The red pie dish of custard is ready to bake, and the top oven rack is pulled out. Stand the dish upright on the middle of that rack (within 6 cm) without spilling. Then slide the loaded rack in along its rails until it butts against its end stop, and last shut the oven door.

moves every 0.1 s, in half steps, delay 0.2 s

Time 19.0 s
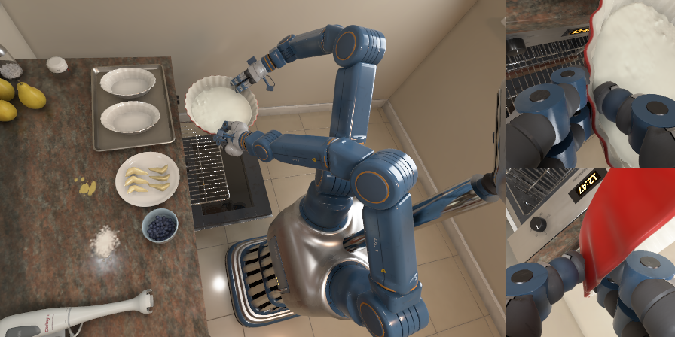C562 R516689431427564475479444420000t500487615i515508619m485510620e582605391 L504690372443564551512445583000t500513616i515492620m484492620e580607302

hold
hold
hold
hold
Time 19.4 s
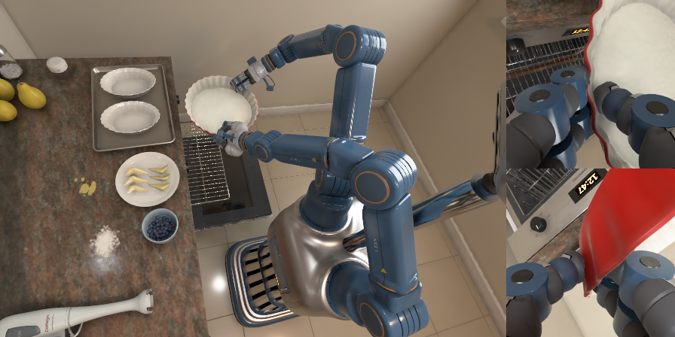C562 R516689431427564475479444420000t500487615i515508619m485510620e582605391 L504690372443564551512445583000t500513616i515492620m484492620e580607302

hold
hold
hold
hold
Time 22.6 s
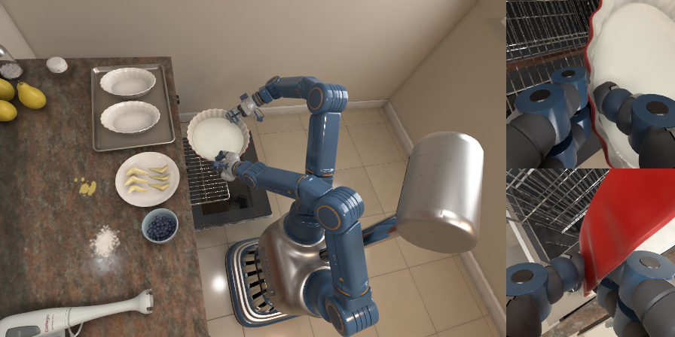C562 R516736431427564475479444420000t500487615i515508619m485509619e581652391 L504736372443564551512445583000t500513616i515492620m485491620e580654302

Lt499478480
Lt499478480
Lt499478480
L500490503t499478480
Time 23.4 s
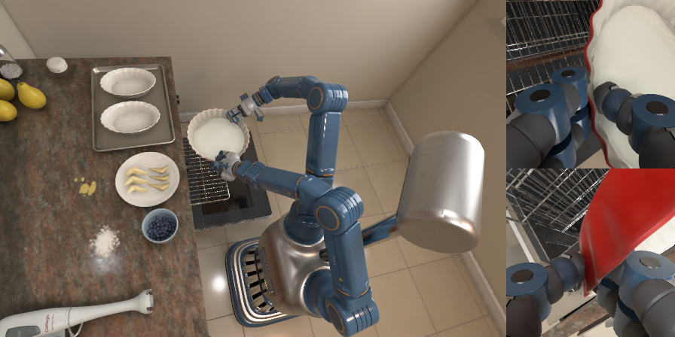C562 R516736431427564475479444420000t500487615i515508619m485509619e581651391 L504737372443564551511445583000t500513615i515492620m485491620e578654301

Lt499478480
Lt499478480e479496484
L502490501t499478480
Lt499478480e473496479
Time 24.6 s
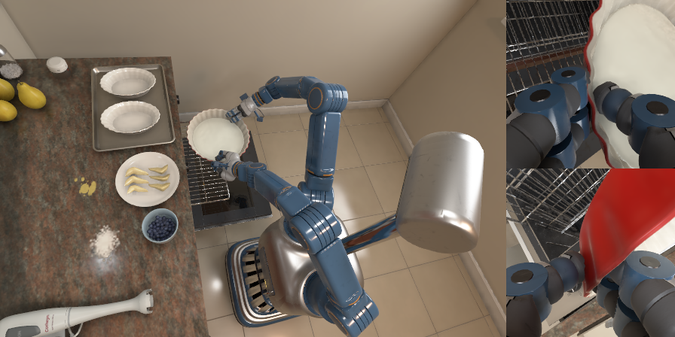C562 R516736431427564475479444420000t500487615i515508619m485509619e581652391 L504737372443564551512445582000t500513615i515492620m485491620e559655287

R501546498 L503540503t499478480
R501556498e516536530 L503554503t499478480
R500568497e531550540 L502566501t499478479
R501580498e537564546 L502578501t499478479
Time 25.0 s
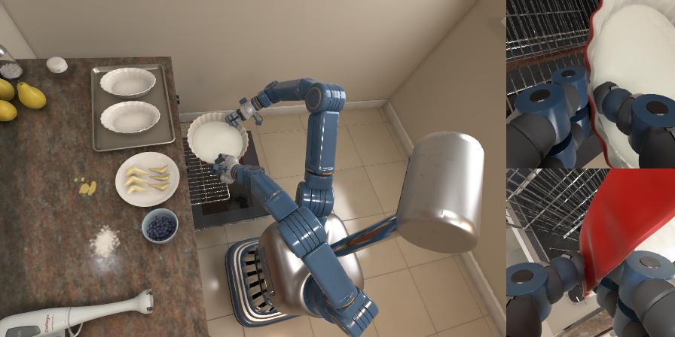C562 R515748431427564475479444420000t500487615i515508619m485509619e583658396 L504748372443564551512445582000t500513615i515492620m485491620e553661288

R501590498e537576546 L503588503t499478479
R498596496e533586545 L502594501t499478479
R491596498e518590540 L496594499502500501500t499478480
R479594497e500590534 L484590500503498503500t499478480
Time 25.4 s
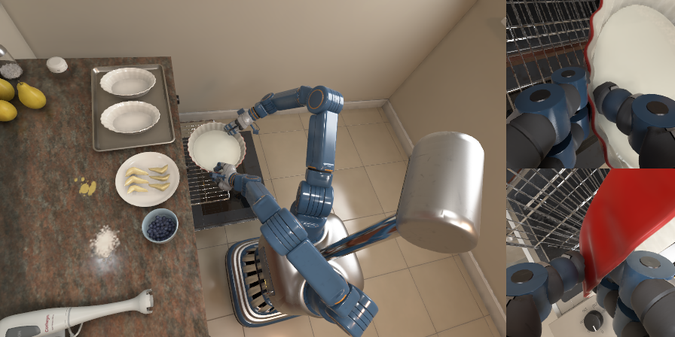C562 R515766431427564474479444420000t500487615i515508619m485509619e590674406 L504766372443564551512445583000t500512615i515492620m485491620e546676291

R456584496502496501500e484592528 L467582498503496503500t499478480
R436568495502492501500t500518486i500483489m500482488e473590522 L453568496502494501500t499478479
R417548494499492502500e456582514 L440548496502492501500t499478479i501516490
R408532496499490502500e438572507 L432530496502492501500t499478479
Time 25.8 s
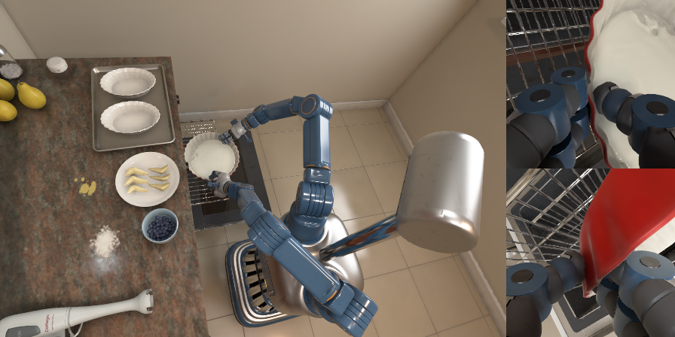C562 R504786431428564472483444419000t500487615i515508619m485509619e587694412 L495787372441564549508445583000t500512615i515492620m485491620e541693294

R403522495500490500500e426560499 L425520495502490501500t499478479
R405516494502492501500 L429512496502492501500t499478480
R415512495502492501500 L436508497502492501500t499478480
R427508495500492500500 L443506498502492501500t499478480
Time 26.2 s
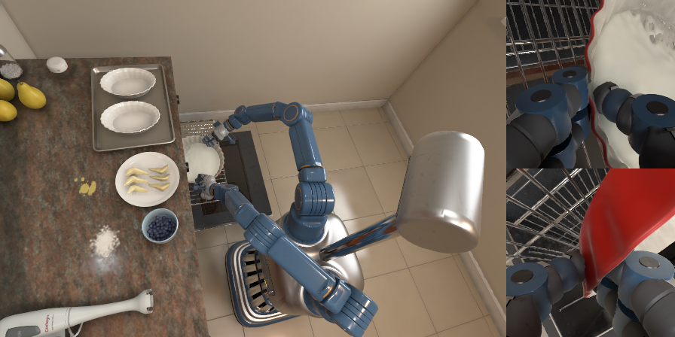C562 R484792430430564467488444418000t500487615i515508619m485510620e572707412 L479792371437564544502445583000t500512615i515492620m485491620e541704296

R439506497500494500500 L455504500500494503500t499478480
R450508496500496503500 L463502500502496504500t499478480
R464508495500496503500 L473504500t499478480
R476510497 L482508503502500501500t499478480
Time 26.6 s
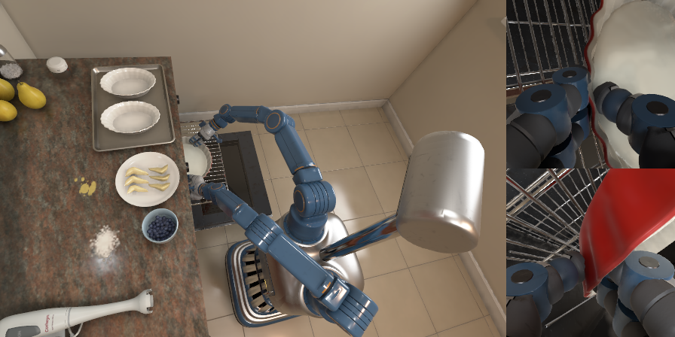C562 R472794430432563463492444418000t500487615i515508619m485510620e559716408 L469795370435564541498444583000t500513615i515492620m485491620e544713299

R486512498 L489508504502500501500t499478480
R491514498 L493508502t499478480
R494512498 L495510503t499478480
R498512499 L497510503t499478480
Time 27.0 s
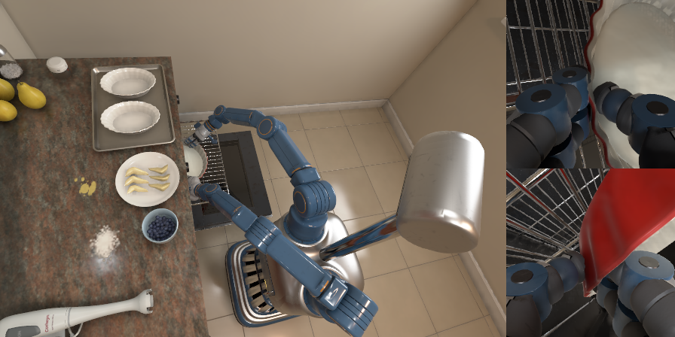C562 R469798430432564463493444418000t500487615i515508619m485510620e554722405 L467798370435564541497444583000t500513615i515492620m485491620e544720299

R500506500 L500504503t499478480
Lt499477480
L500504503t499477479
R500498497 Lt499477479i501515491m503512493
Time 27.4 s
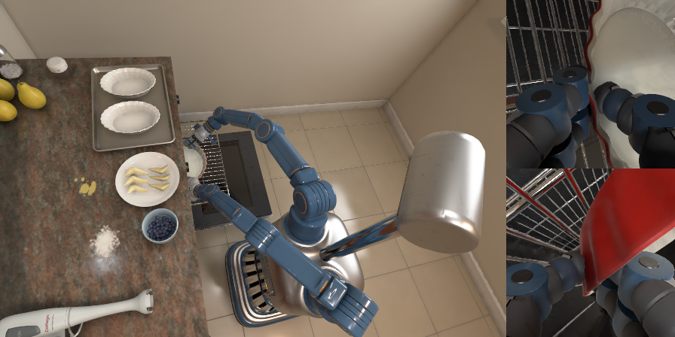C562 R468799430432564463493444418000t500487615i515508619m485509619e553725404 L467799370435564541498444583000t500513616i515492619m485492620e545722299

Lt499477479
Lt499477479
Lt499477479
Lt499477479
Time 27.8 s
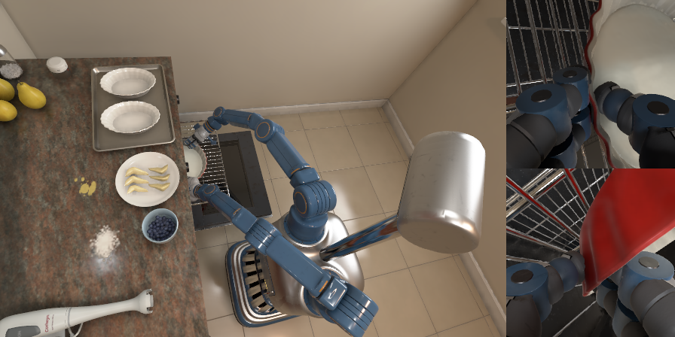C562 R468799430432564463493444418000t500487615i515508619m485509619e553724405 L467799370435564541498444583000t500513616i515492619m485492620e545722299

Lt499477479
Lt499477479
Lt499477479
Lt499477479
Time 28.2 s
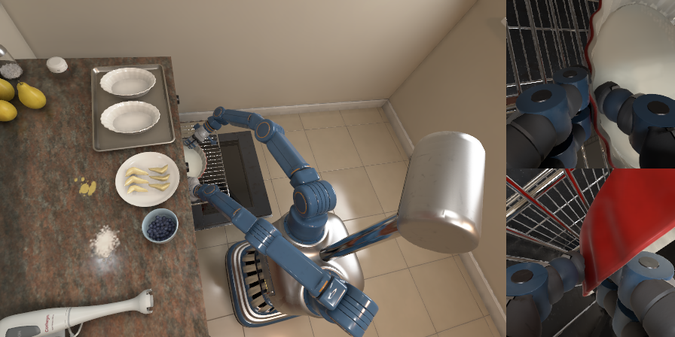C562 R468799430432564463493444417000t500487615i515508619m485509619e553724405 L467799370435564541498444583000t500513616i515492619m485492619e545722299

Lt499477479
R500502497t500514490i500487491m500486491 L500506503t499481485i501511494m502508496
R500500497t500505497i500495497m500495497 Lt500493496i500503499m501503499
Rt500499500i500501499m500501499 Lt500501500i500499500m500499500
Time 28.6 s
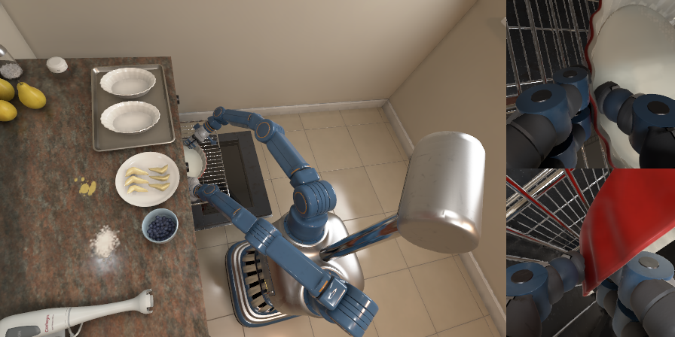C562 R468800430432564463493444417000t500487615i515508619m485509619e553725404 L467799370435564541498444583000t500513616i515492619m485492620e545723299

R500496497t500499500i500502497m500505499 L502504501t500501500i500498501m500498501
R500494497t500499499i500504498m500504498 L503502500t500501499i500498500m500497499
R498494499500498500500t500500499i500506500m500506500 L503500500t500501499i500496498m500497498
R500492500t500497499i500509500m500508499 L501496498t500505499i500490497m500490497
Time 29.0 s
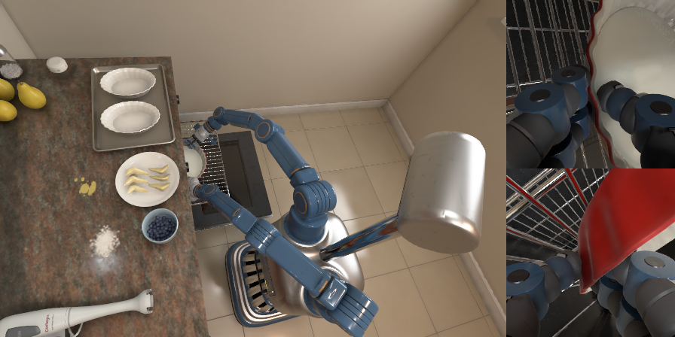C562 R468799430432563463493444417005t500483616i515510617m485511618e553724405 L467799371435563542498444583003t500516617i515491620m485491620e545723299

R502482504t500492499i500511500m500510500 L502484494t500510499i500483494m500483497
R505468510t500492499 L504470490t500511499i500486495m500484501
R508456515500502500500t500492499 L505458486t500505500i500489500m500491500
R514452517497504500500t500498500 L509452481t500501500i500495502
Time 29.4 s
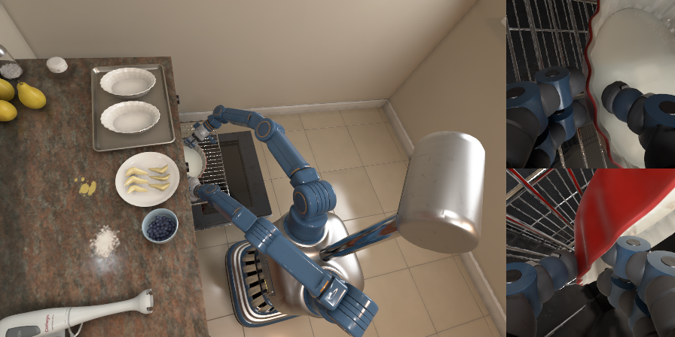C562 R469795431432563462494444417019t500477616i515518617m485519617e553722405 L467796369435563542499444583020t500523615i515482615m485481617e544717298

R531464513490510499500t500501500m500502500 L525454477497500500500
R546482508483516498500t500502501 L546460474493502502500e493418483
R557494505479520497500 L567464471490506502500e500414484
R561500503476522497500 L579462470489508501500
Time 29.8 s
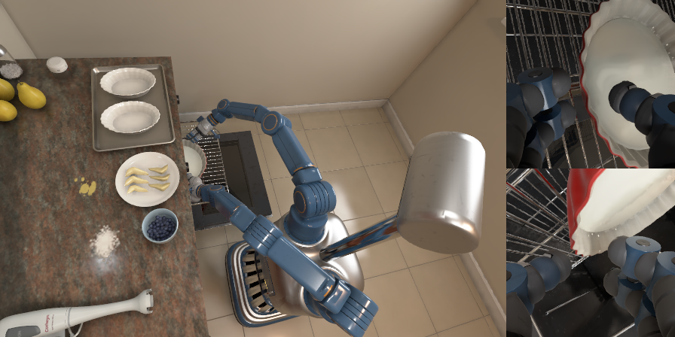C562 R475788434430561463487438422024t500475615i515522617m485522617e561714409 L473787365435564541499446584025t500525615i515477617m485477617e540700294

R565498501476524497500t500501500 L586456466487506502500
R565504501476524497500 L587470467487506502500
R562502501476524497500 L584470464487508502500
R564500500476524495500 L582466457485510502500
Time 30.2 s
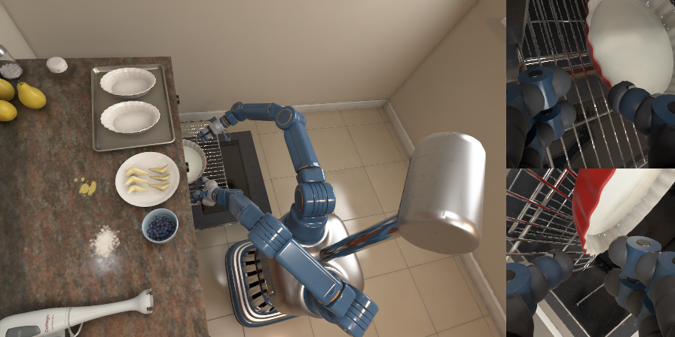C562 R489788434425556465473426439024t500476616i515522617m485522617e575710413 L491779358436566540505452588025t500525615i515477617m485477617e542682291

R564502500476524495500 L573462447482510503500
R562502501476524497500 L562462438479512503500
R562500501476524497500 L547462427476512503500
R564502500476524497500e547488498 L536460420476514503500
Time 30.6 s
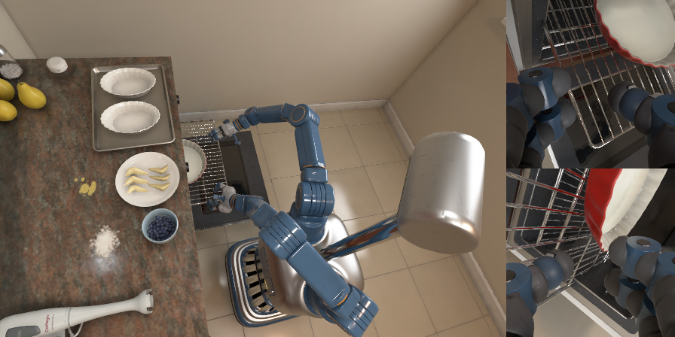C562 R503789434420552470461417460023t500476616i515522617m485522617e587707413 L507770347438569537514464592025t500525615i515477617m485477617e548667286

R564504500476524497500 L528460416476514503500
R558510497476524497500 L524460415476514503500
R548524491476524497500 L524460418476514503500
R537544482477524496500 L521464421476514503500e546444466
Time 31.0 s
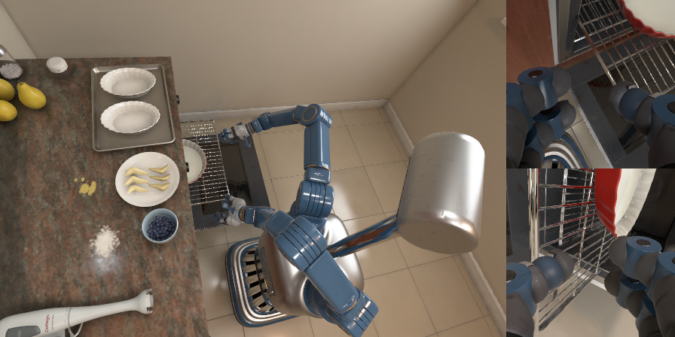C562 R516790434416549476454413484023t500476616i515522617m485522617e598704413 L514761329439573531525480595025t500525615i515477617m485477617e554652277

R524564473477524496500 L518468431479512503500
R513576466476522497500 L516472442482510503500
R506574468479520497500 L512480455486508501500
R504564471484518497500 L508486467490504502500
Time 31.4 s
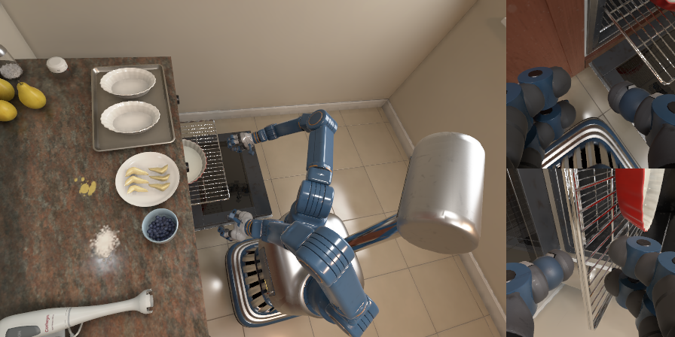C562 R522803429413547482451413509023t500476616i515522617m485522617e605714411 L519754313440576526535495594025t500525615i515477617m485477617e563642270

R504550477489514498500 L504492483494502500500
R503536484491508498500 L502496494
R501520493494504498500
hold
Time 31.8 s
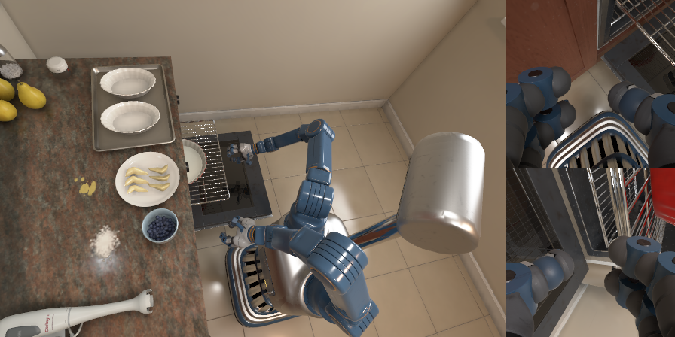C562 R523814424413547487451416523023t500476616i515522617m485522617e607724410 L520752309441577524537500593025t500525615i515477617m485477617e566639267

hold
hold
R487498497
R473498492
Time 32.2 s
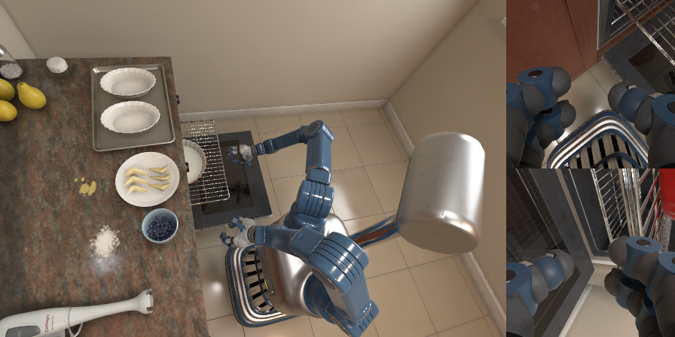C562 R523815423413547487451416524023t500476616i515522617m485522617e607725410 L520752309441577524537500593025t500525615i515477617m485477617e566639267

R464500490
R460500491
R455498490 L500500500
R448500487i500502501
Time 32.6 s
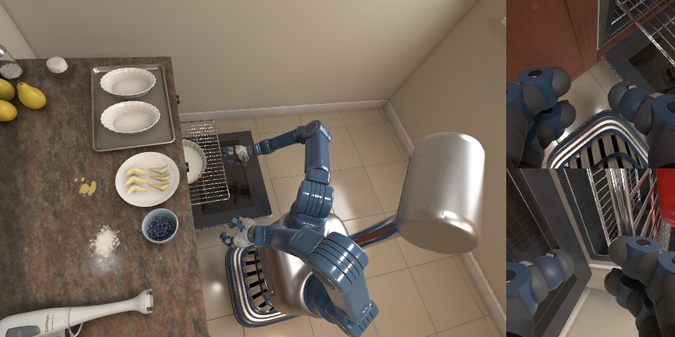C562 R515815421413547487451416524023t500476616i515520616m485522617e603726410 L520752309440577524537500593025t500525615i515477617m485477617e566639267

R439500484i501503502
R431500482
R422500480i501504502
R415498479i501504502
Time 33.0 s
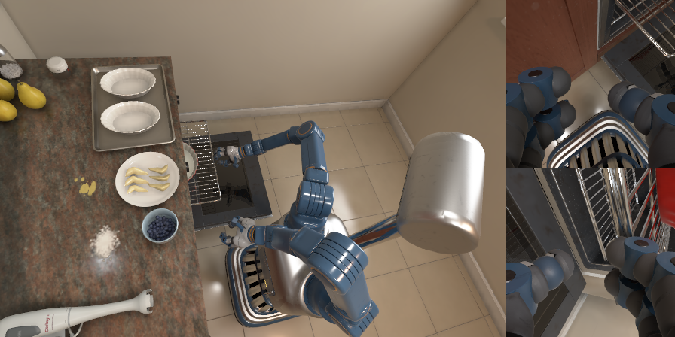C562 R503815418413547487451416524023t500476616i515521617m485522617e596729410 L520752309440577524537500593025t500525615i515477617m485477617e566639267

R412498479
R411498478i501504502
R412500479i501505502e434518490
R414500480e431516488
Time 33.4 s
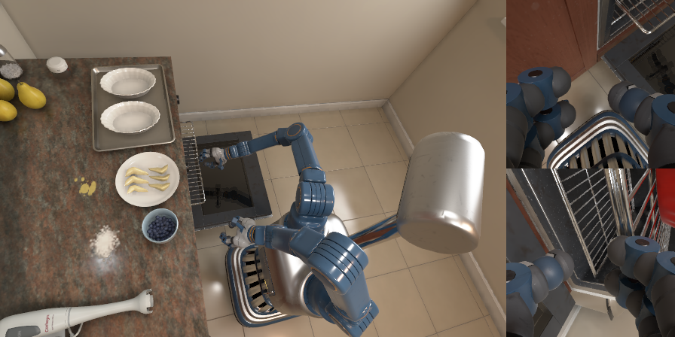C562 R484815414413547486451416524023t500476616i515521617m485522617e584734409 L520752309440577524537500593025t500525615i515477617m485477617e566639267

R421498481e438514486
R431498482e444512485
R444500485e452510485
R454500489i500503500e458508487
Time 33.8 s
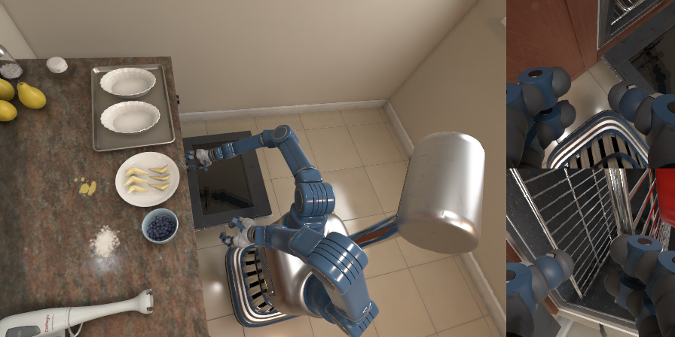C562 R465815409413547486451416524024t500476616i516524618m485522617e569737407 L520752309440577524537500593025t500525615i515477617m485477617e566639267

R463498491i500502500e467506490
R471498493i500501500e477504490
R484498497i500501500e487502494
R496500499e496500499
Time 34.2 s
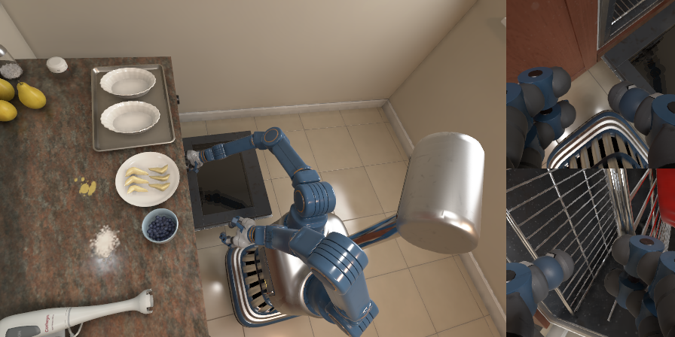C562 R457815407413547487451416524025t500476616i515524618m485522617e562738404 L520752309440577524537500593025t500525615i515477617m485477617e566639267

Ri500501500e500502500
Ri500499500
Ri500498500
hold
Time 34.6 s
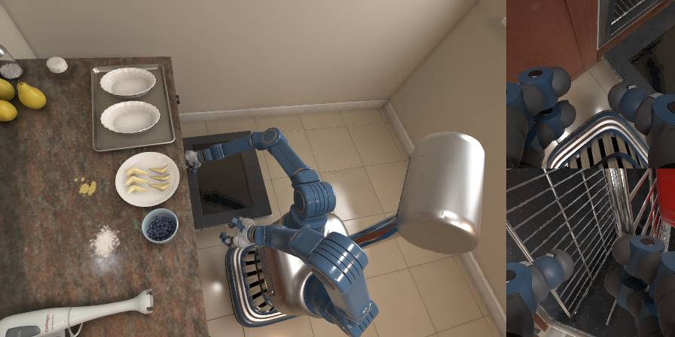C562 R457815407413547487451416524025t500476616i516525618m485522617e561738404 L520752309441577524537500593025t500525615i515477617m485477617e566639267

hold
hold
R502502501
hold
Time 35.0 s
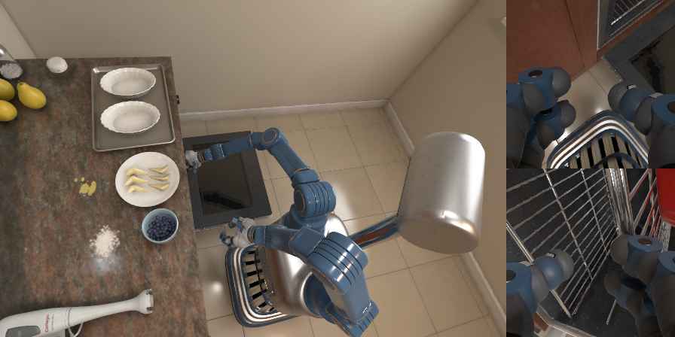C562 R457815407413547487451416524024t500476616i516523618m485522617e561738404 L520752309441577524537500593025t500525615i515477617m485477617e566639267

hold
hold
hold
hold
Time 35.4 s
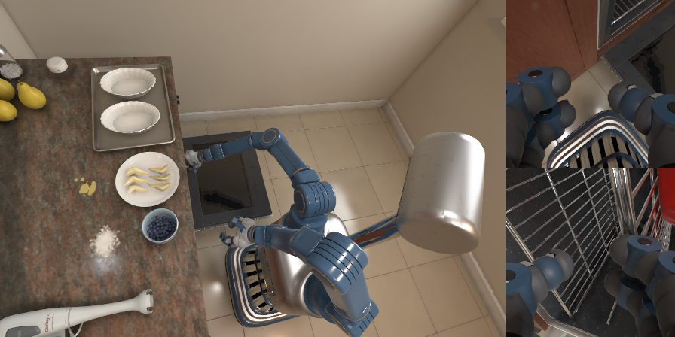C562 R457816408413547487451416524024t500476616i516523618m485522617e561739404 L520752309441577524537500593025t500525615i515477617m485477617e566639267

hold
R496498499
R491498498
R490500496
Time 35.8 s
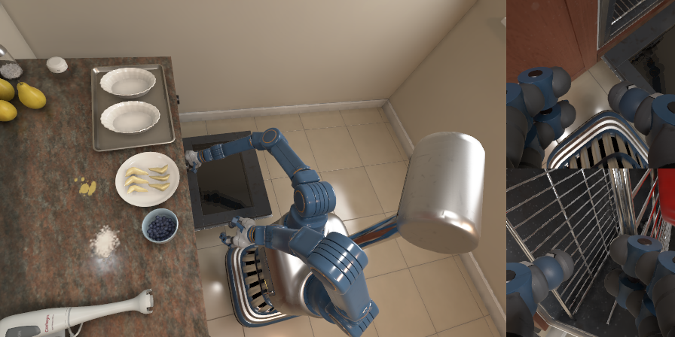C562 R457815407413547487451416524024t500476616i516523618m485522617e561739404 L520752309440577524537500593025t500525615i515477617m485477617e566639267

R488500495
R487500497
R487500497i500501500
R487500497
